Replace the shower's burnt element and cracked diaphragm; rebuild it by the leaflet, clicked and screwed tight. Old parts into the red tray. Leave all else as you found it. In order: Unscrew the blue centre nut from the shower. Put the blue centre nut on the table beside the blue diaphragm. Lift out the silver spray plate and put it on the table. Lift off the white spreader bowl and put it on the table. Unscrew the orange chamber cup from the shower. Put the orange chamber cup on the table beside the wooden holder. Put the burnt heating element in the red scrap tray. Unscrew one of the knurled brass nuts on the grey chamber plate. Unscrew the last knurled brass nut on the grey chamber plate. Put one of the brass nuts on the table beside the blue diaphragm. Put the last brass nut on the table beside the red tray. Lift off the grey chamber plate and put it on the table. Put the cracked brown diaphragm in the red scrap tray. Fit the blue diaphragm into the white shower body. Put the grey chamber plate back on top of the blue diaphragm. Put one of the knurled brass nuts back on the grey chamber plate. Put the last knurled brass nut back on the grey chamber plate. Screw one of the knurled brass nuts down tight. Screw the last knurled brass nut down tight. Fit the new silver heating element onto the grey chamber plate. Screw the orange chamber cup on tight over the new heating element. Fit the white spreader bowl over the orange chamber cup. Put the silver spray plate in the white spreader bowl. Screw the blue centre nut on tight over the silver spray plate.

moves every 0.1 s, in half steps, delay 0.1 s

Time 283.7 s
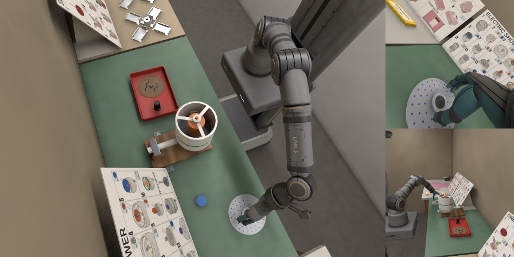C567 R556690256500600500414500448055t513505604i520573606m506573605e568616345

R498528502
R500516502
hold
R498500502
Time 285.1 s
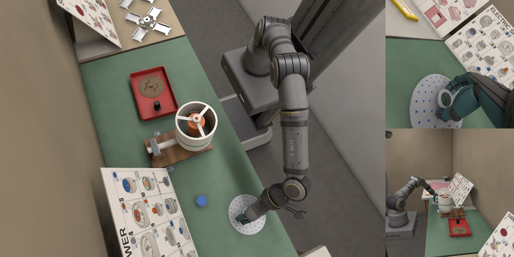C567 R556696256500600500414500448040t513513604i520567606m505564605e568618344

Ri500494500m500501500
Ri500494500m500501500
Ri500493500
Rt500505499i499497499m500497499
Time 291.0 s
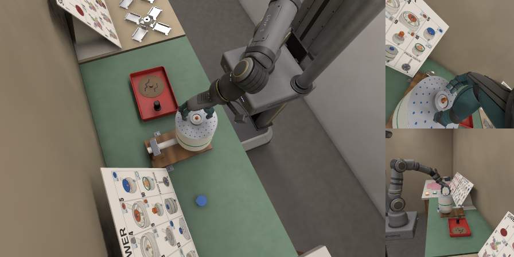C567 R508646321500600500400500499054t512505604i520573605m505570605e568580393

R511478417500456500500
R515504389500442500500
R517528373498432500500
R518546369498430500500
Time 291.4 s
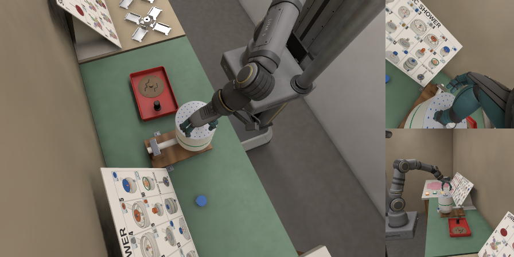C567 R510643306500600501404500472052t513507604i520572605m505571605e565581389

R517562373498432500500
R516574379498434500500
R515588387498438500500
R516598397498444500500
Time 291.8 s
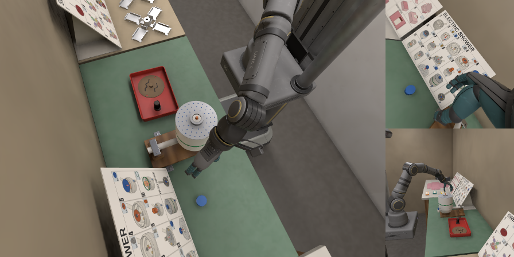C567 R514654283500600501424501435052t513507604i520572605m505571605e556587376

R512612415498454500500
R509618433496462499500
R506618456496476499500
R505608476498486500500
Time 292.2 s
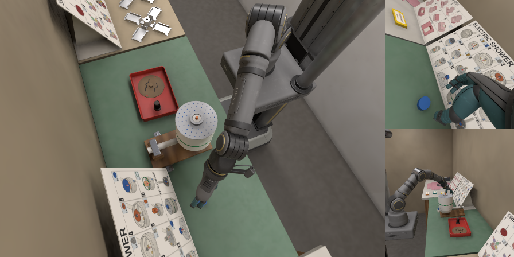C567 R516674268500600501445501417052t513507604i520572605m505571605e548599364

R501586492
R498564500
R500536502
hold
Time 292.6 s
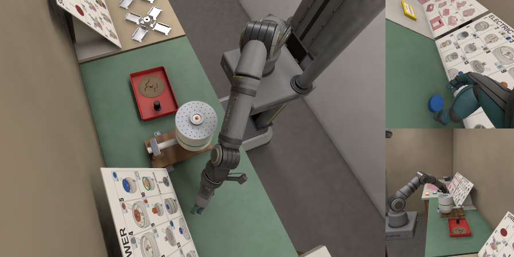C567 R516689266500600501448501415052t513507604i520572605m505571605e546607358

hold
R498498502
hold
R498500502
R500510502
R500520502
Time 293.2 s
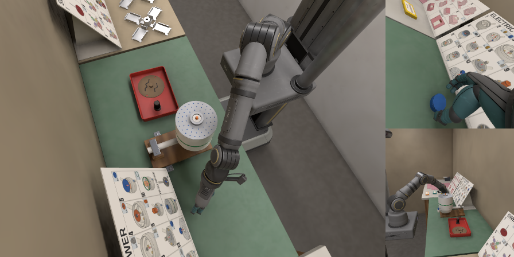C567 R516690266500600500448500415052t513507604i520572605m505571605e546608357

R500528502
R500528502
R498524502
R498516502
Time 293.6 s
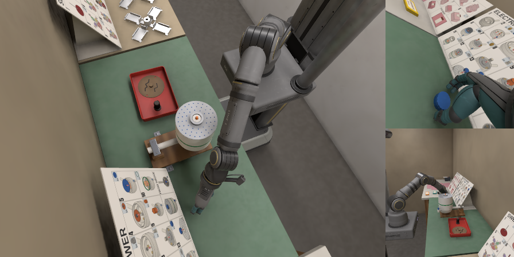C567 R516694266500600500448501415052t513507604i520572605m505571605e546609356

hold
R500502500
hold
hold
hold
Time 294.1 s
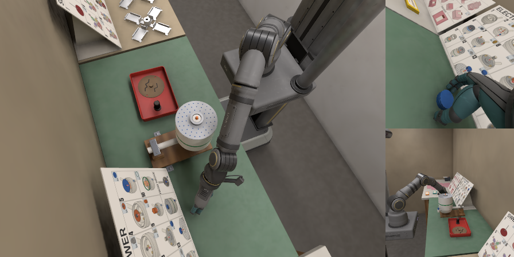C567 R516697266500600500448500415052t513507604i520572605m505571605e546611355

Rt500506500i500495500m501495500
hold
Ri500495500m500495500
Rt500504500i500495500m500495500
Rt500504500i500495500m500495500
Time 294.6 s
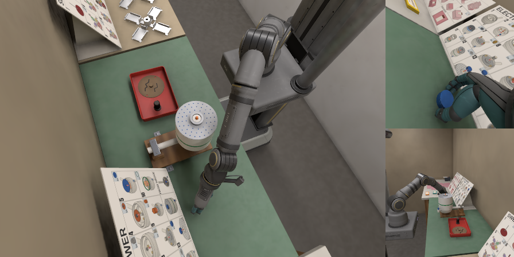C567 R516697266500600500448500415042t513512604i520567605m506566605e546611355

Rt500504500i500495500m500496500
Rt500504500i500494500m500496500
Rt500504500i500495500m500496500
Rt500501500i500494500m500496500
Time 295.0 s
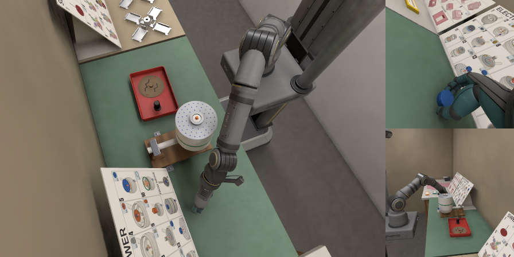C567 R516697266500600500448500415032t513516604i520561605m505561605e546611355

Rt500503500i499498500m500499500
Rt501512498i499495499m500496499
Rt501520495i499492497m500493497
R500490502498498500500t502521494i499490497m499492497
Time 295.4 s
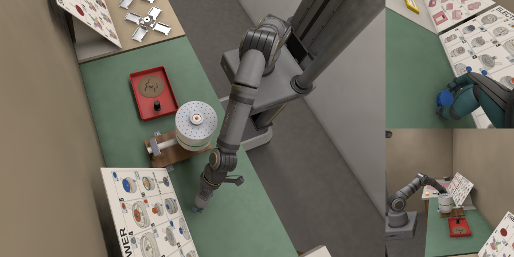C567 R516697266500600500448500415030t513517605i520559606m505559605e546610355

R500472502498494500500t502521494i498488497m499490497
R499444504500480500500
R497414506500456500500m500489497
R496386518500434500500
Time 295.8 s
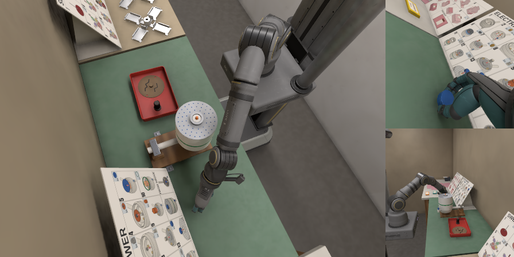C567 R517693266500600500452500412027t513519604i520558605m505559605e545609357

R491368533500418500500
R491362555500410500500e417506594
R488366577498406498500e426516587
R483376595498406498500e441518577
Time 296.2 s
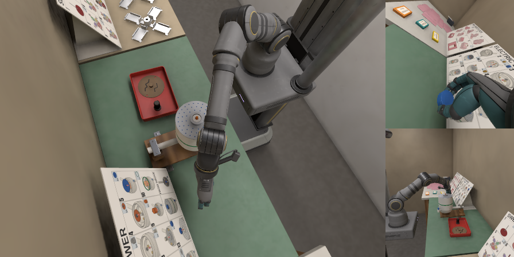C567 R516671271499600501495501400027t513519604i520558606m505559605e531607371

R482388606500406498500e455520561
R482400617500406498500e468516544
R481412625502406498500
R480424631502406498500
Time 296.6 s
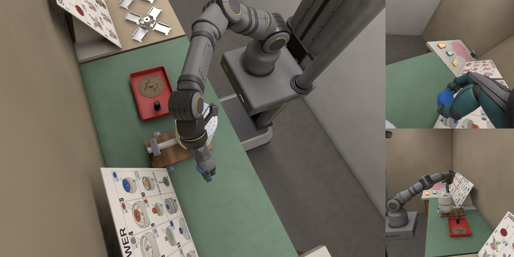C567 R513651288499600499550500414027t513519604i520558606m505559605e522609384

R482436633502408498500
R483458627502416498500
R485486611502428498500
R489512579502448498500
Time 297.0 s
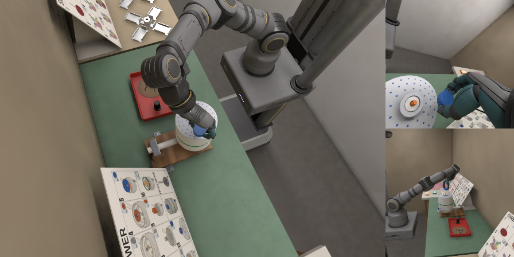C567 R510639311499600498589500454027t513519604i520558606m505559605e520610389

R494530546504470499500
R498530518
hold
R500506502
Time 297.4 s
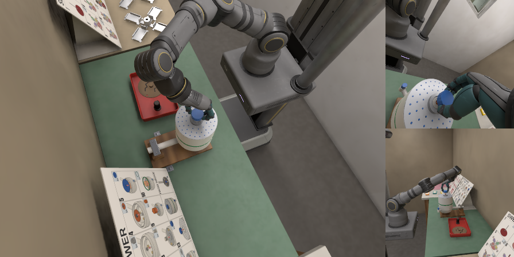C567 R509642322500600499597500476027t513519604i520558606m505559605e518611393

hold
R500500502
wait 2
Re514478498
Re527460494
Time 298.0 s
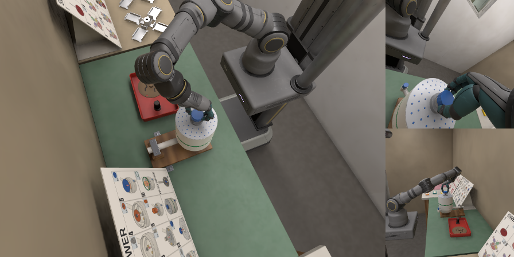C567 R509643322500600500597500476027t513519604i520558606m505559605e518612393

Re536450489
Re536456485
Re539460481
Re539464477
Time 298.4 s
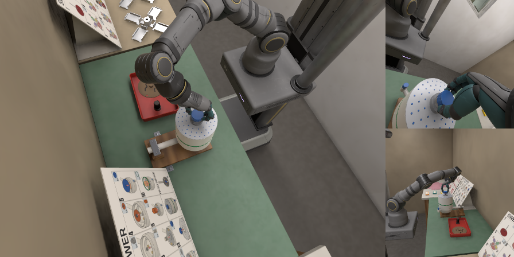C567 R509643322500600500597500476027t513519604i520558606m505559605e523604391

Re538468475
Re536474475
Re536478475
Re534482472
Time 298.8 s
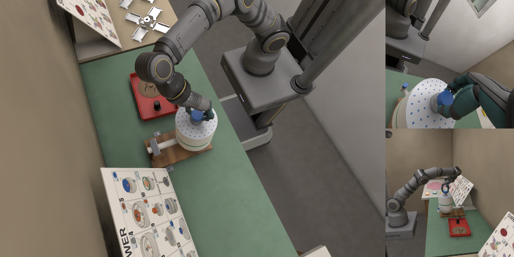C567 R509643322500600500597500476027t513519604i520558606m505559605e530598386

hold
Re516492488
hold
hold
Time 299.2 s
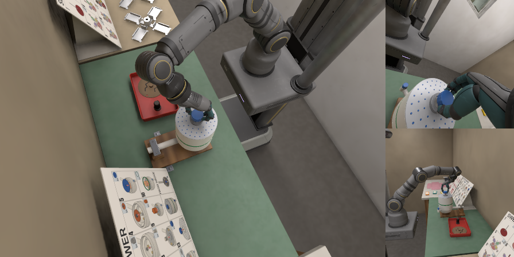C567 R509643322500600500597500476027t513519604i520558606m505559605e535596383

Rt501520494i499489497m500490496
hold
hold
R498500502
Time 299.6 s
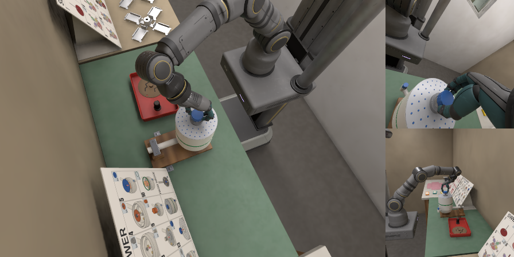C567 R509643322500600500597500476027t512518604i520558605m505559605e535596382

R498504502500500498500
R500506502
R500510502
R500512502
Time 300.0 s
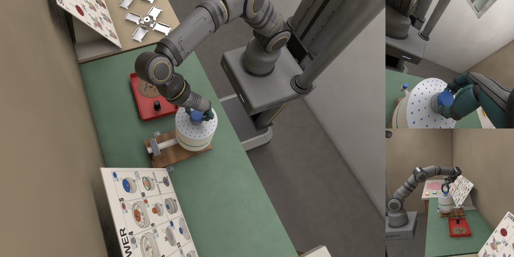C567 R509644322501600500597499476027t512518604i520558605m505559605e535596382

R500512502
R500508502
hold
R500500502
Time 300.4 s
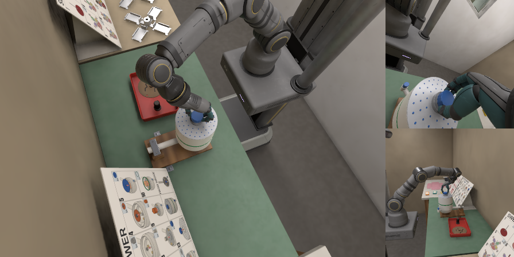C567 R509645322501600500597499476027t512518604i520557605m505559605e535596382

R498498502
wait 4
R498500502500504500500t503521494
R498500502498522500500
R500500502498546500500
R500500502500578500500
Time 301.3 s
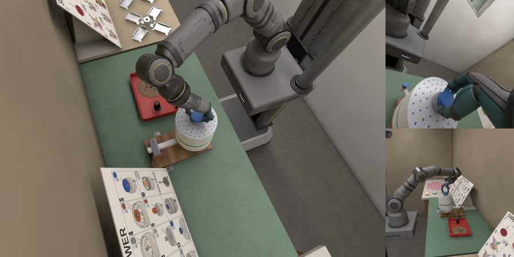C567 R509645322501600500597499474027t512518604i520557605m505559605e535595383

R500500502500602500500
R500500502500616500500
R498500502500620500500
R498500502500620500500
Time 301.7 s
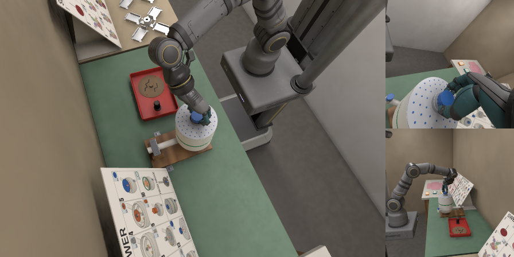C567 R509645322501600500567499426027t512519604i521557605m505559605e546586391

R498500502498622500500t504520495
R498502502498622500500
R498500502498614500500
R498500502498578500500
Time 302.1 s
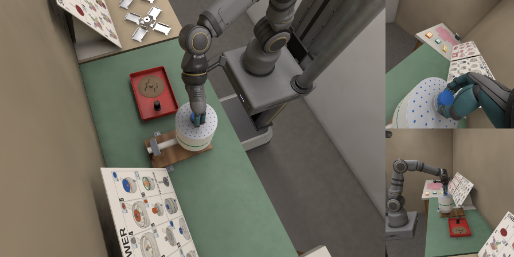C567 R509645321500600499498499400027t513519604i521557605m505559605e564580397

hold
R498500502500512500500
hold
hold
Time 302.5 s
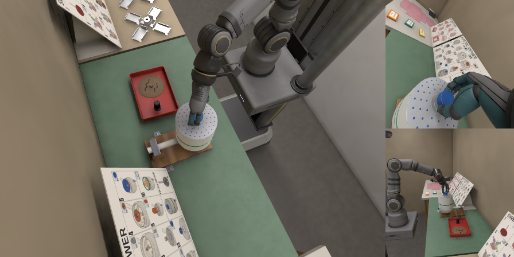C567 R509645321500600498464498407027t513519604i521558605m505559605e571579399

hold
R496502499t502515496i498492498m500492497
R495502495502498500500t501505499i499497499m500497499
R500502482502494500500t500499500i500501500m500501500
R504502468502490500500i500502500m500502500
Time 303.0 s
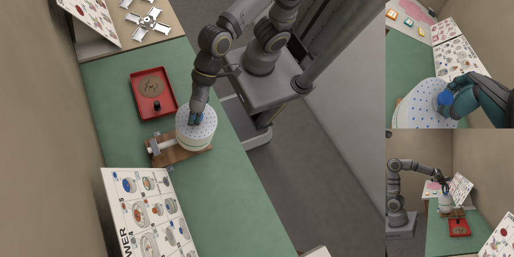C567 R509645321500600499464499407028t514518604i520558605m506559605e570579399

R508502459500488500500t500501500i500503500m500503500
R504500458500486500500t501503499i500503500m500503500
R495500459498486500500t501505499i500507500m500506500
R483500463498484500500t498502500i500512500m500511501
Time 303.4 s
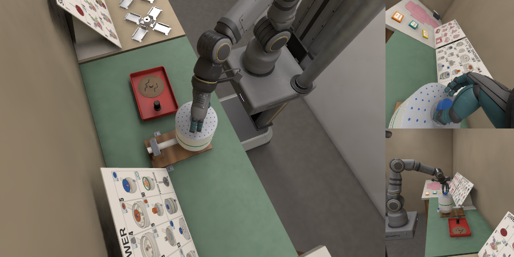C567 R510646316500600500470500405043t515505605i520560605m506561605e566579397

R473500472498486500500t494501500i500512500m500511500
R468500484500484500500t490502500m500507500
R466500499500484502500t489503501
R468500514500484502500t484502500
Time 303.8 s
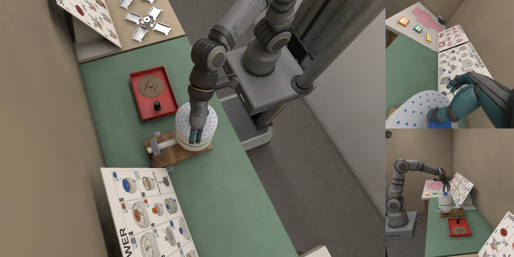C567 R509646310500600500478500402056t525504604i520573605m506573605e560581394

R474502527498484500500t481498500
R485504534498482500500t479490499
R499506536500482500500t481481499
R516504530500484500500t490477499
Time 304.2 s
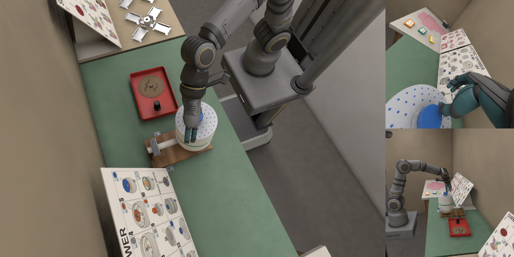C567 R504645312500600500487500401039t510522603i520574605m506573605e558581394

R528500518500484500500t498483499
R529498508500484500500t505493500
R529500498500484500500t510502502
R526500489500486500500t510506502
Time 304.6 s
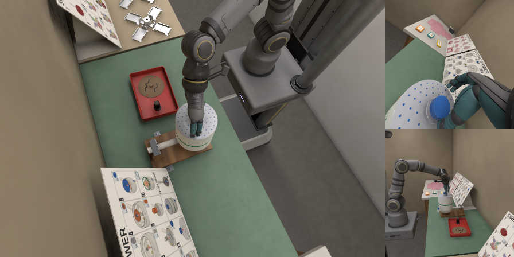C567 R508646316500600500497500400062t502498603i520574605m506573605e560580396

R521500479500486498500t509508501
R514500472500486498500t508510501
R502500468500486500500t504512501
R488500472500486500500t498513500
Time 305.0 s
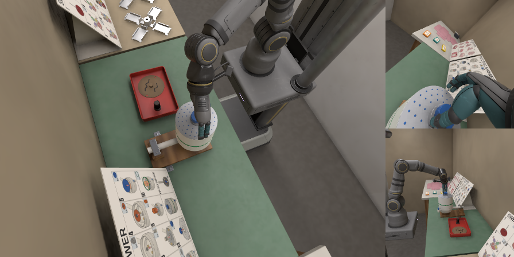C567 R512646314500600500506500400063t517498604i520574605m506573605e560581395

R476500481498486500500t494512500
R471500490498486500500t492509500
R467502504500484500500
R470502516500484500500t488497501
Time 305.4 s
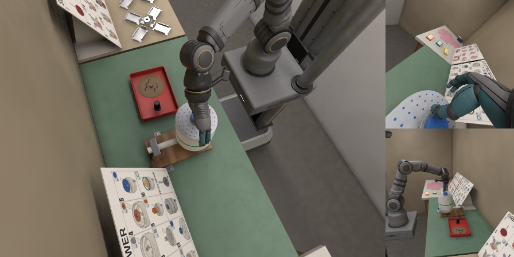C567 R511646310500600500514500401047t524514604i520574605m506573605e555582393

R478504527500484500500t485491501
R487504535498486500500t485484501
R499506536500486500500t489478500
R512506534500484500500t498475500
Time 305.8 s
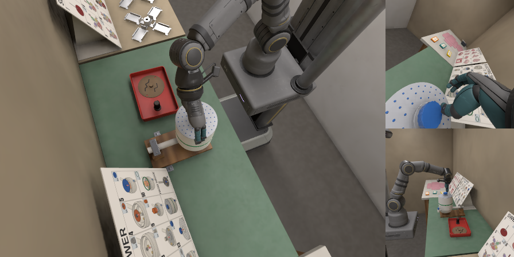C567 R508645311500600500522500402036t511525603i520574605m506573605e552583393

R525502524500484500500t504479499
R531500512500486500500t508487500
R528500500500486500500t508494500
R525500491500486498500t508500501
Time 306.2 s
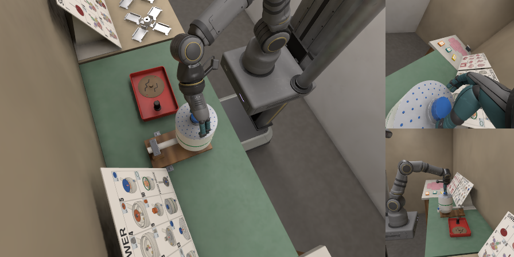C567 R511646317499600500532500405064t505496603i520574605m506573605e554582395

R519498482500486498500t506503501
R513498478500486500500t505506501
R504500472500486500500t502509501
R494500473500486500500t497512501
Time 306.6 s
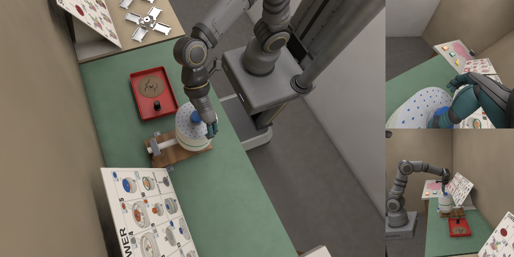C567 R515646315500600500540500408067t517493603i520574605m506573605e553583394

R481500479500486500500t493512501
R471500488498484500500t491511500
R466502499498484500500t486507500
R464504511498484500500t484500500
